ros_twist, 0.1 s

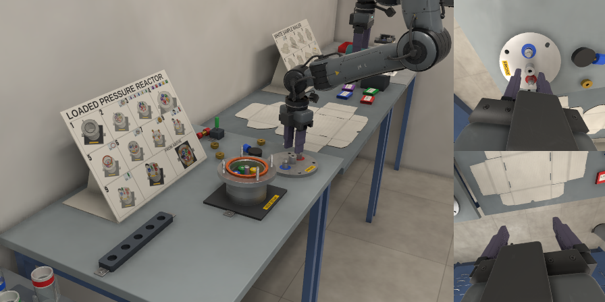R 200 -270 1099, 0 0 -100, 0 -100 0, 94. L 264 165 887, 0 0 -100, 90 -44 0, 34. Base. Camera -179 1452 1510, 42 -80 -43, -89 -47 1

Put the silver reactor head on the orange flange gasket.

right_twist: {linear: {x: 0.000, y: 0.000, z: 0.000}, angular: {x: 0.00, y: 0.00, z: 0.00}}
right_gripper: {position: 0.094}
left_twist: {linear: {x: 0.001, y: 0.000, z: -0.061}, angular: {x: 0.00, y: 0.00, z: 0.00}}
left_gripper: {position: 0.034}
cmd_vel: {linear: {x: 0.000, y: 0.000}, angular: {z: 0.00}}
